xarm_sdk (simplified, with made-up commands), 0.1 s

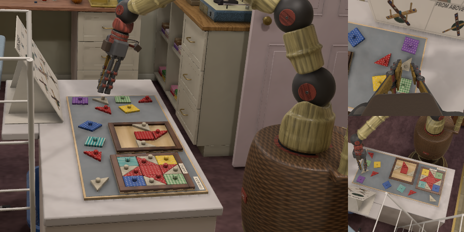R 651 -396 68, 27 11 -96, 36 -93 0, 26. Camera 698 1558 795, -15 -91 -39, -99 12 8
arm.set_servo_cartesian([650.7, -396.1, 67.7, -179.9, -16.9, 20.8])
arm.set_gripper_position(167)

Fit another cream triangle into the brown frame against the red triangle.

arm.set_servo_cartesian([650.9, -396.5, 65.3, -179.9, -16.9, 20.9])
